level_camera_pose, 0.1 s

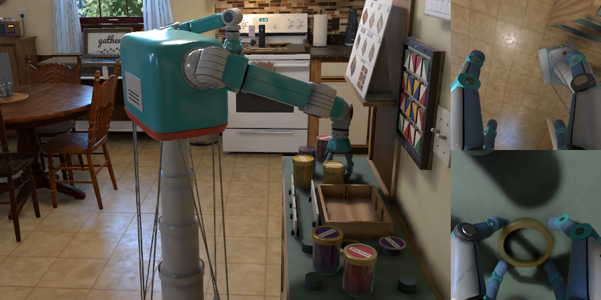R 386 660 1686, -1 100 1, 57 1 -82, 80, tips 0 -47 123, 46 0 123, 0 47 123, -47 0 123. L 25 368 2133, 0 100 0, 83 0 -55, 126, tips 0 73 123, 73 0 123, 0 -73 123, -73 0 123. Base. Camera 687, -1 32 95, 100 2 0
R597665671499600501557501418080t500500500i500500500m500500500r500500500 L506592783500600500583500445126t500500500i500500500m500500500r500500500 B500500500

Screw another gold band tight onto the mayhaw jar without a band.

R597666672500600501557501418080i501500500m500500501
